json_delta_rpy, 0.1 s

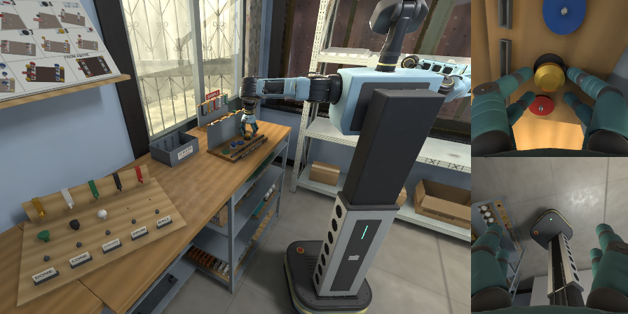R 347 -301 271, 0 0 -100, -68 -73 0, 112, tips 19 -66 131, 19 66 131, -19 66 131, -19 -66 131. L 468 464 54, 0 0 -100, 45 90 0, 41, tips 19 29 132, 19 -29 131, -19 -28 131, -19 28 131. Base. Camera -832 570 676, 85 -2 -52, -2 -100 0

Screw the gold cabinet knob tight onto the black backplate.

{"left": {"position": {"x": 1.6, "y": 3.7, "z": 0.2}, "rotation": {"roll": 0.0, "pitch": 0.0, "yaw": 11.5}}}
